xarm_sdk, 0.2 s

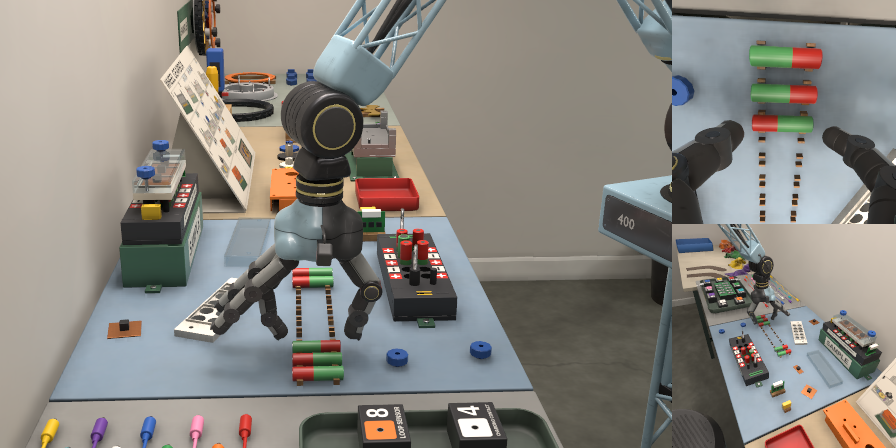R 677 -65 45, 3 -1 -100, 94 -35 3, 74, tips 0 -50 176, 30 124 157, 0 47 178, -30 125 157. Camera 1043 862 558, -37 -86 -35, -92 39 0
arm.set_servo_cartesian([676.6, -65.0, 44.8, 178.4, 0.1, 69.4])
arm.set_gripper_position(415)
arm.move_thumb(0.0, -50.2, 176.1)
arm.move_index(30.3, 124.2, 157.1)
arm.move_middle(0.0, 47.5, 178.2)
arm.move_ring(-30.3, 124.8, 156.8)

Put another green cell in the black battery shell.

arm.set_servo_cartesian([676.8, -65.0, 32.0, 178.4, 0.1, 69.5])
arm.set_gripper_position(421)
arm.move_thumb(0.0, -50.1, 176.1)
arm.move_index(30.3, 124.4, 156.9)
arm.move_middle(0.0, 47.8, 178.2)
arm.move_ring(-30.3, 125.0, 156.3)
